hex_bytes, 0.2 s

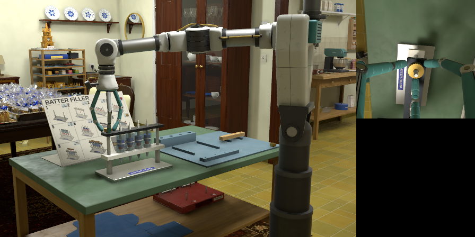R -258 319 1448, 0 100 0, -28 0 96, 37, tips 0 -25 199, 21 12 199, -21 12 199. Base. Camera 507, 0 19 98, 100 0 0

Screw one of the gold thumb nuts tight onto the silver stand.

8038037FF7F57F22D6CAB800800800800800800800800800800800800
